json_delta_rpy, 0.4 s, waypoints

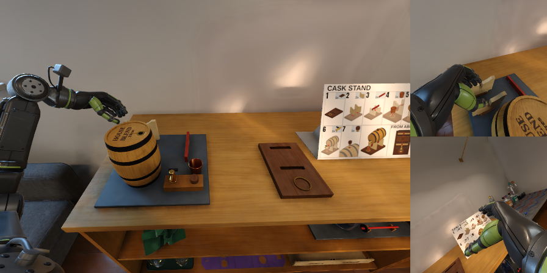R 282 -499 343, 78 60 -16, 61 -68 42, 96, tips 15 -12 123, 21 106 124, 4 106 125, -13 107 122, -28 104 102. L 472 473 191, 20 -58 -79, -96 -27 -4, 41, tips 15 -19 124, 21 -75 125, 4 -75 125, -12 -76 122, -27 -78 109. Base. Head 18 38. Camera 102 27 487, 74 25 -62, 32 -95 0

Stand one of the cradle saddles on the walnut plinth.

{"right": {"position": {"x": 0.2, "y": -0.5, "z": -0.3}}, "left": {"position": {"x": -18.7, "y": 24.5, "z": -43.0}, "rotation": {"roll": 4.8, "pitch": 4.0, "yaw": -0.8}, "grip": 0.43, "thumb": {"thumb_x": 0.1, "thumb_y": 0.3, "thumb_z": 0.0}, "index": {"index_x": 0.0, "index_y": -0.2, "index_z": 0.0}, "middle": {"middle_x": 0.0, "middle_y": -0.4, "middle_z": 0.4}, "ring": {"ring_x": 0.0, "ring_y": 0.1, "ring_z": 0.0}, "little": {"little_x": 0.0, "little_y": -0.8, "little_z": 0.9}}, "base": {"forward": -0.1, "left": -0.1, "turn_left": 0.0}, "head": {"pan": -0.1, "tilt": 0.0}}
